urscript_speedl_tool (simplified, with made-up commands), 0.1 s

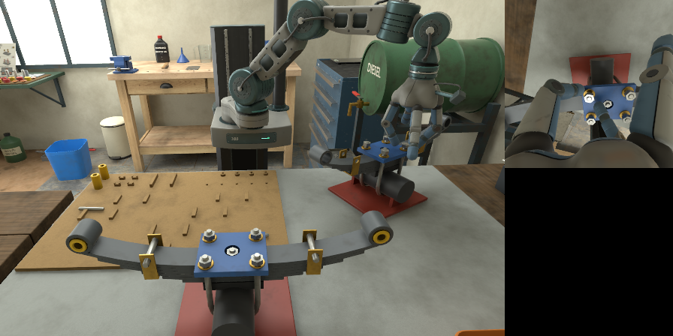R 391 315 736, 0 100 0, -94 0 34, 31, tips 0 -24 158, 124 0 139, 0 26 159, -123 0 139. Base. Camera 487, -1 46 89, 100 2 0

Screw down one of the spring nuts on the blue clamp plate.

speedl(in_tool([-0.001, 0.005, -0.050, 0.00, 0.00, 0.00]), a=5)
rq_move(212)
set_thumb([0.000, 0.000, 0.000])
set_index([0.000, 0.000, 0.000])
set_middle([0.000, 0.000, 0.000])
set_ring([0.000, 0.000, 0.000])
set_base([0.000, 0.000, 0.00])
